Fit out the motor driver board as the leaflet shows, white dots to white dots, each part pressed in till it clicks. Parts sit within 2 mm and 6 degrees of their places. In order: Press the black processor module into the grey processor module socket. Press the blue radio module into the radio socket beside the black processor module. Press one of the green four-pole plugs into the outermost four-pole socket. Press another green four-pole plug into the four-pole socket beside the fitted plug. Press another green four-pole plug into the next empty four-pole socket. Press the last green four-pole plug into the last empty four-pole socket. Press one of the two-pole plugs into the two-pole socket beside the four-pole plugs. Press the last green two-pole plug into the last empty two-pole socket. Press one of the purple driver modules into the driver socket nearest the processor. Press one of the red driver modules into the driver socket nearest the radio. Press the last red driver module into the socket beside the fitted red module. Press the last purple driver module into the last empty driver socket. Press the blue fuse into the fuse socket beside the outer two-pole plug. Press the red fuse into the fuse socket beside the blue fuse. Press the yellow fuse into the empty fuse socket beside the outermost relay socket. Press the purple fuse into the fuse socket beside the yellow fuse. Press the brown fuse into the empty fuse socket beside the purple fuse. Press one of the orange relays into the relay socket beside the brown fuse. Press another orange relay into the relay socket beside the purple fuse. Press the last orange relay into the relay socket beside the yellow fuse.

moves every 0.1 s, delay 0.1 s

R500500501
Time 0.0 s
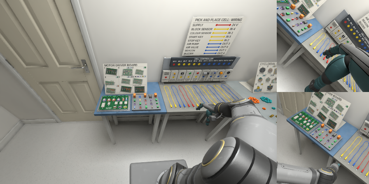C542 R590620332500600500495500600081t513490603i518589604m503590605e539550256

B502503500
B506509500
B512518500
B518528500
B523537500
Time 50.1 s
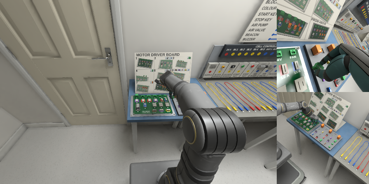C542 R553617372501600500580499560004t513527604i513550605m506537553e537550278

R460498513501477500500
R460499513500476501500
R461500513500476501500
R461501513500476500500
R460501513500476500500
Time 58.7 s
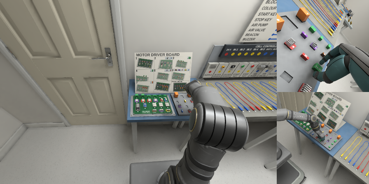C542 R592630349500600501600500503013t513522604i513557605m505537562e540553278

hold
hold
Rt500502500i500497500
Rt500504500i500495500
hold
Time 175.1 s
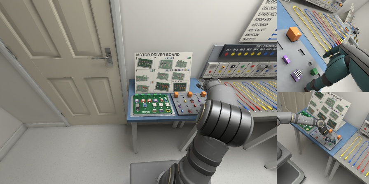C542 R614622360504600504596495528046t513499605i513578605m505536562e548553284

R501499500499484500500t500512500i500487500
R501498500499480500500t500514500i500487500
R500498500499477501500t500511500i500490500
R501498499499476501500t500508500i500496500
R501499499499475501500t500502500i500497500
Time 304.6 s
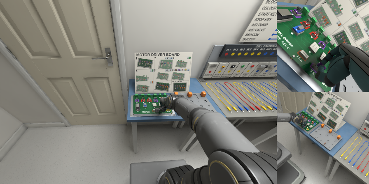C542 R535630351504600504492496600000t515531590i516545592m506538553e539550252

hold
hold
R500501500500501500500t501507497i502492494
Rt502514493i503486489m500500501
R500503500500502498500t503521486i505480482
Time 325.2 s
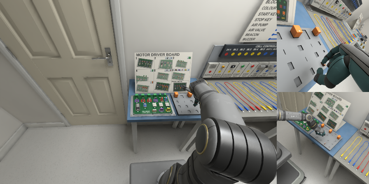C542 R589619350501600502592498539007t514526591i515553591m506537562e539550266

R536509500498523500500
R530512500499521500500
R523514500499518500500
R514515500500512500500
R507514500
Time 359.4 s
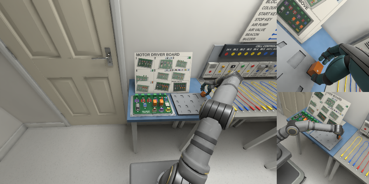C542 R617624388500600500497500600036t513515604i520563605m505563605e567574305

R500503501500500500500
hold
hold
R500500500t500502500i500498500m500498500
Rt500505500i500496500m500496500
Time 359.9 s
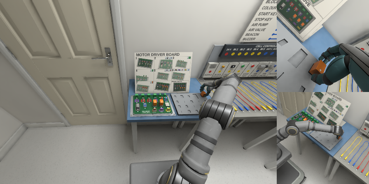C542 R617626388500600500497500600035t513515604i520563605m505563605e567574305

Ri500496500
Rt500504500i500496500m500496500
Rt500504500i500496500m500496500
Ri500496500
Rt500499500i500501500m500501500
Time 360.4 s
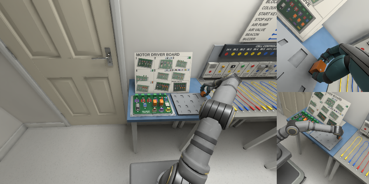C542 R617626388500600500497500600026t513520605i521558605m505558605e567574305

Rt501510498i499496499m500497499
Rt502522494i498491498m500491497
Rt503529489i498486496m500487495
hold
Rt502527489i498484495m499486494
hold
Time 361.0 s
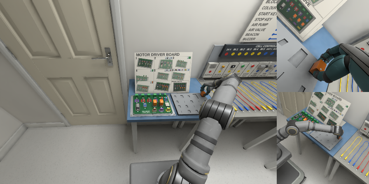C542 R617626388500600500497500600022t513523604i520557605m506558605e567574305

hold
R500495500
R499489500
R493480498
R484473495
R469471490
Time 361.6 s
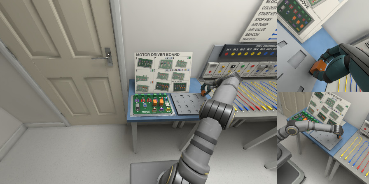C542 R616623388500600500497500600022t513523604i520557605m505557604e567573305

R456474486
R447480483
R442486481
R440491481
R440495481
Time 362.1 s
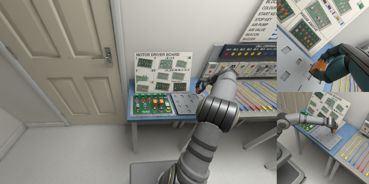C542 R599613382501600501497499600022t513523604i520557605m505557604e554560295

R440498481
R440501481499499501500
R440503481
R441505481
R441508481
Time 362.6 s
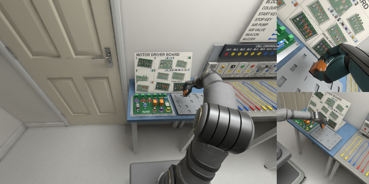C542 R574612374500600501496499600022t513523604i520557605m505557604e543551279

R442511482
R449514484
R459517487
R474517492
R487515496
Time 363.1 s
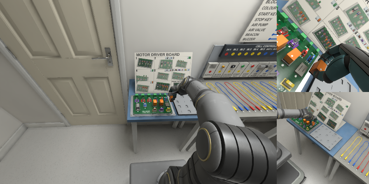C542 R548619363500600500497500600022t513523604i520557605m505557604e537550263

R496510499
hold
hold
hold
hold
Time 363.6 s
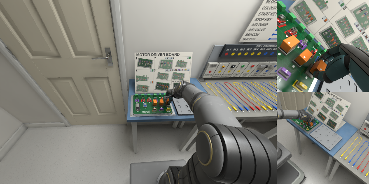C542 R546623362500600500496500600022t513523604i520557605m505557604e537550263

R500500501501499500500
R500502501502499501500
R500503501
R501504501
R501506501
R500508501
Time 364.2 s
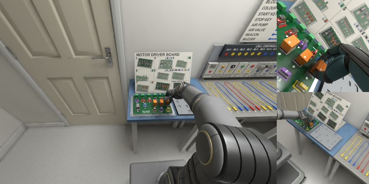C542 R546623362499600502496498600022t513522604i520557605m505557604e537550263

R500510500
R500511500
R500512500
R500513500t502527489m500487496
hold
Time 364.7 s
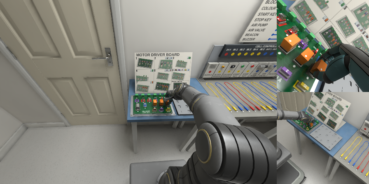C542 R546625363499600503496497600022t513522604i520557605m505557604e538550264

hold
hold
R500505500
R500502500t502521493i499489497m499490497
R500501500t501507498i500496499m500496499
R500501500t500499500i500501500m500501500
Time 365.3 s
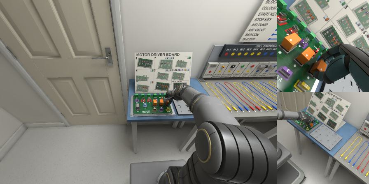C542 R546625362499600503496497600022t512522604i520557605m505557605e538550264

Rt500499500
Rt500499500i500502500m500502500
Rt500498500i500502500m500502500
Rt500494500i500505500m500505500
Ri500505500m500505500
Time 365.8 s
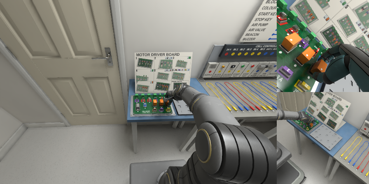C542 R546625362499600502496498600028t512519604i520560605m505560605e537550264

Ri500503500m500503500
R501497501t500499500
R501493501
R501484500
R501473499
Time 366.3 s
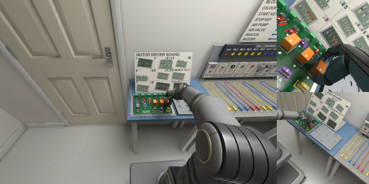C542 R546624362499600502496498600037t512515604i520564605m505564605e537550264

R506463495
R514457487
R524457478
R532462470
R535469468
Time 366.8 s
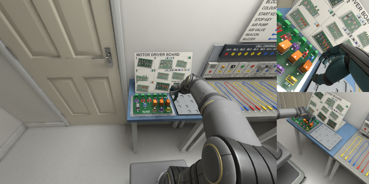C542 R551609357499600502496498600036t512515604i520564605m505564605e537550257

R534478469
R528485474
R521491481
R513495489
hold
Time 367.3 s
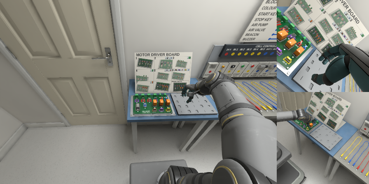C542 R563601346499600502495498600036t512515604i520564605m505564605e537551247

hold
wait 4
R500501501
hold
hold
hold
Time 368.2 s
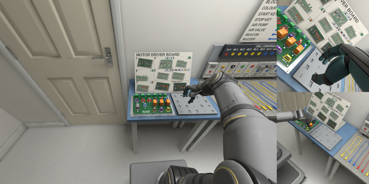C542 R564601345499600502496498600036t512515604i520564605m505564605e537551247

R501500501
hold
hold
hold
hold
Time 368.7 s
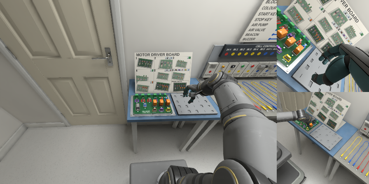C542 R564601345499600502496498600036t512515604i520564605m505564605e537551247

hold
hold
hold
hold
hold
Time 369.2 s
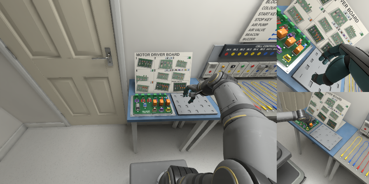C542 R564601345499600502496498600036t512515604i520564605m505564605e537551247

done
